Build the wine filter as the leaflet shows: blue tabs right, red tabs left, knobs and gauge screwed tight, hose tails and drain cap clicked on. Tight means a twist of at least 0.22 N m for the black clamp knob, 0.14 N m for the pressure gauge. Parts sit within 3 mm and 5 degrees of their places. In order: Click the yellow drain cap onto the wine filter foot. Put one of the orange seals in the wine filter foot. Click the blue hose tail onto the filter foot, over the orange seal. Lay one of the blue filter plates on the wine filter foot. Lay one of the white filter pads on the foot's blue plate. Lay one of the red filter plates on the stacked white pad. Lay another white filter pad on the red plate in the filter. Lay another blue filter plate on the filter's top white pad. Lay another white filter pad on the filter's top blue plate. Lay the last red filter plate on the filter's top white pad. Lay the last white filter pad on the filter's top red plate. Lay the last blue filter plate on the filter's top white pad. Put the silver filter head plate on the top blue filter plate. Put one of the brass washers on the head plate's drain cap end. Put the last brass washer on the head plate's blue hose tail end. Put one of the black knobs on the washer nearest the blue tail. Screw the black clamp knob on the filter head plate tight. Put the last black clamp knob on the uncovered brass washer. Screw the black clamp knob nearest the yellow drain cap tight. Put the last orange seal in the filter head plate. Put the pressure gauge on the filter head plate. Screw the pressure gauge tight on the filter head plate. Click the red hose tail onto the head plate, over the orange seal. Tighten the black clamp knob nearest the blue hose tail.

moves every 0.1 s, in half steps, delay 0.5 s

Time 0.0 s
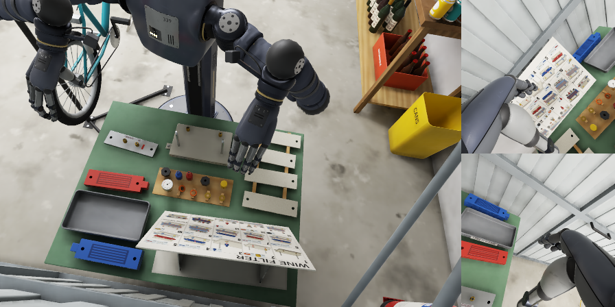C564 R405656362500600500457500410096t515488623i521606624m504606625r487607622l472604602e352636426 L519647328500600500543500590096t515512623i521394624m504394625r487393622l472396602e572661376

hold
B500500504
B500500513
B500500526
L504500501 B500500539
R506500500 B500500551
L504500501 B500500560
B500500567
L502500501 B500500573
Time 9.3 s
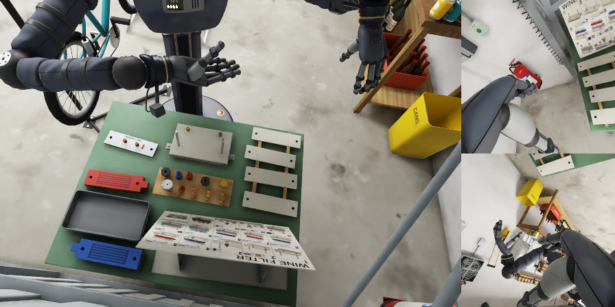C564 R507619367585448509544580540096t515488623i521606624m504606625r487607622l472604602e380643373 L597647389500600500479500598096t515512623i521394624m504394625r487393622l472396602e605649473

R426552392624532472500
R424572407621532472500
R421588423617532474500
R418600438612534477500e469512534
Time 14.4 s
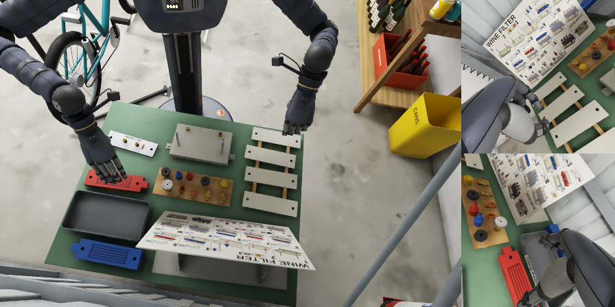C564 R427699338500600500553500415096t515488623i521606624m504606625r487607622l472604602e349648406 L553685361500600501532499595010t516472623i516436624m506457573r490460566l479461559e591671447

L430562453500526500500
L427562453500526500500
L427562453499524502500
L437560460497522500500
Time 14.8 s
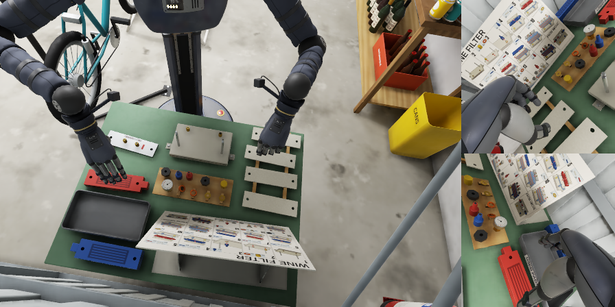C564 R427699338500600500553500415096t515488623i521606624m504606625r487607622l472604602e349648406 L537699350500600500550500587020t515478625i515429625m506457574r490460566l478461560e581677437

L449556467497518500500
L467546477499512502500
L483532489500506500500
L495516496
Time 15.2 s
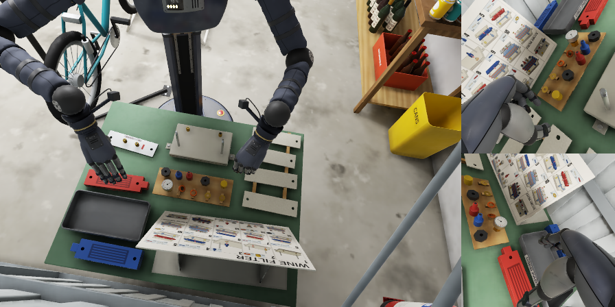C564 R427699338500600500553500415096t515488623i521606624m504606625r487607622l472604602e349648406 L522712340500600501565499576020t515478625i515429625m506457574r490460566l478461560e569680426

hold
hold
hold
L500502500
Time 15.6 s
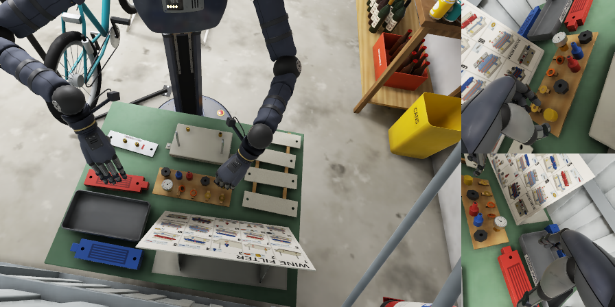C564 R427699338500600500553500415096t515488623i521606624m504606625r487607622l472604602e349648406 L512723334500600501574500567020t515478625i515429625m506457574r490460566l478461560e561681421

L500506500
R500500500 L502512501
L502520501
L500526500
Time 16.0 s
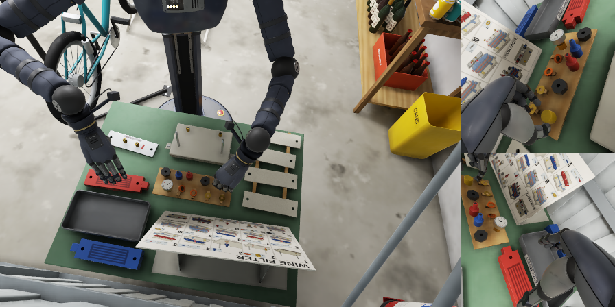C564 R427699338500600500553500416096t515488623i521606624m504606625r487607622l472604602e349648406 L512725334500600500574500567020t515478625i515429625m506457574r490460566l478461560e561681421

L500522500
L500516500
hold
hold
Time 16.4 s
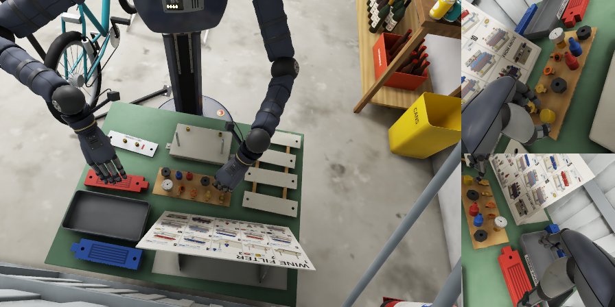C564 R427699338500600500553500415096t515488623i521606624m504606625r487607622l472604602e349648406 L512727334500600500574500567020t515478625i515429625m506457574r490460566l478461560e561681421

Lt500494500i500504500
Lt500493500
Lt500493500i500505500
Lt500494500i500505500
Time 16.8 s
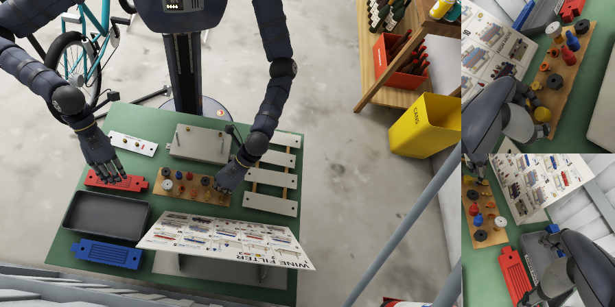C564 R427699338500600500553500415096t515488623i521606624m504606625r487607622l472604602e349648406 L512731334500600500574500567020t515478625i515429625m506457574r490460566l478461560e560682421

Lt500495500i500505500
Lt500499499i500501499
Lt501492498i501508498m500500499r500500499l500500499
Lt502485495i502514496m500500497r500500497l501500497
